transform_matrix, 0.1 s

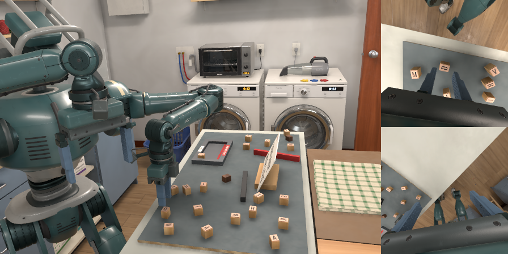R 478 -44 1174, 0 0 -100, 0 -100 0, 110. L 320 199 931, -1 -1 -100, -55 83 0, 36. Base. Camera 1075 -293 1456, -74 59 -33, 64 76 -7
right matrix: 1.000 0.000 0.000 0.478 0.000 -1.000 0.000 -0.044 0.000 0.000 -1.000 1.174; gripper: 0.110
left matrix: -0.833 -0.554 -0.013 0.320 -0.554 0.833 -0.008 0.199 0.015 0.001 -1.000 0.931; gripper: 0.036
base: 0.000 0.000 0.000

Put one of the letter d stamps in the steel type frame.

left matrix: -0.832 -0.555 -0.013 0.320 -0.555 0.832 -0.008 0.199 0.015 0.001 -1.000 0.930
